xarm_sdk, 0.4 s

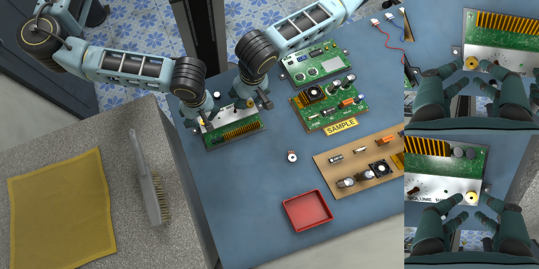R 448 -79 56, -8 -2 -100, 25 -97 0, 28, tips 19 -22 131, 19 21 131, -19 13 129, -19 -13 129. L 427 68 56, -8 -2 -100, 26 -97 0, 26, tips 18 21 130, 19 -21 131, -19 -12 128, -19 10 127. Base. Camera 731 -40 660, -35 -7 -93, 19 97 -14
right.set_servo_cartesian([447.6, -78.7, 56.4, 179.8, 4.5, 14.5])
right.set_gripper_position(210)
right.move_thumb(19.0, -22.3, 131.0)
right.move_index(18.6, 21.5, 131.3)
right.move_middle(-18.6, 13.2, 128.8)
right.move_ring(-18.6, -13.5, 128.7)
left.set_servo_cartesian([426.7, 67.8, 56.0, -179.8, 4.9, 14.9])
left.set_gripper_position(198)
left.move_thumb(18.0, 21.1, 130.5)
left.move_index(18.6, -21.1, 131.0)
left.move_middle(-18.6, -11.9, 127.6)
left.move_ring(-18.6, 10.1, 127.4)
base.move(0.0, 0.0, 0.0)

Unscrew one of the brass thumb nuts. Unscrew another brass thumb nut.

right.set_servo_cartesian([452.4, -61.7, 55.6, 179.8, 4.6, -46.2])
right.set_gripper_position(221)
right.move_thumb(19.0, -22.9, 131.0)
right.move_index(18.6, 22.5, 131.2)
right.move_middle(-18.6, 21.6, 130.7)
right.move_ring(-18.6, -21.7, 131.1)
left.set_servo_cartesian([431.3, 85.7, 55.5, -179.8, 4.9, -45.9])
left.set_gripper_position(212)
left.move_thumb(18.0, 22.2, 131.5)
left.move_index(18.6, -22.0, 130.9)
left.move_middle(-18.6, -21.2, 130.6)
left.move_ring(-18.6, 20.6, 130.4)
base.move(-0.1, -0.1, 0.0)
